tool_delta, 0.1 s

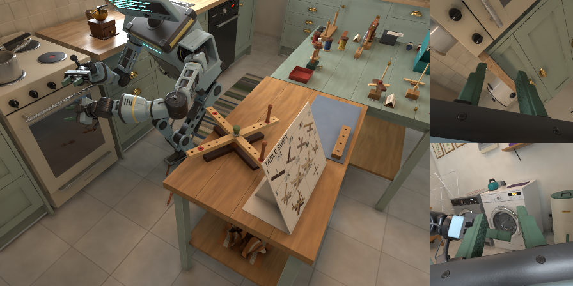R -658 694 1172, -2 -16 -99, -100 0 2, 42. L -648 785 1055, -93 31 18, 3 57 -82, 41. Base. Camera 1661, 2 67 75, 100 -3 0

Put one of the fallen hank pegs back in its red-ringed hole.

R500500500 L494514518500484490500 B500500500
